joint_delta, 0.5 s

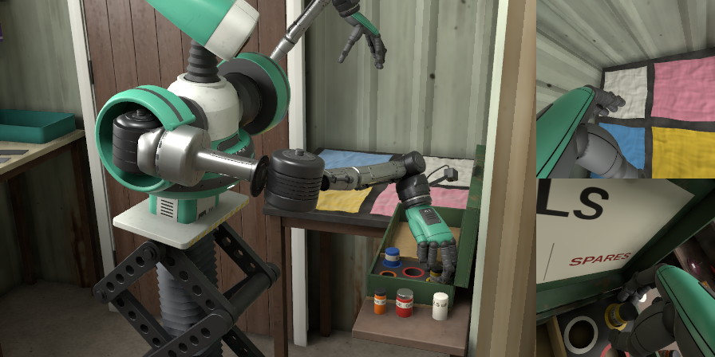R joints 88 -4 -98 69 -129 98 -63, 535 72 848, 0 0 -100, 74 -67 0, 37, tips 15 20 125, 24 73 125, 6 72 125, -10 40 65, -22 39 57. L joints -66 61 124 107 85 -115 20, 191 590 1172, -15 -13 -98, -76 -62 20, 96, tips 15 12 123, 21 -106 124, 4 -106 125, -13 -107 122, -28 -104 102. Torso joints 237. Base. Camera 770 -1116 1487, -43 83 -34, 89 45 -3

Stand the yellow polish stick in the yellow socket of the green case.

R513506508512508512497503t500499500i500500499m500506502r500500501l501500502 B500500500
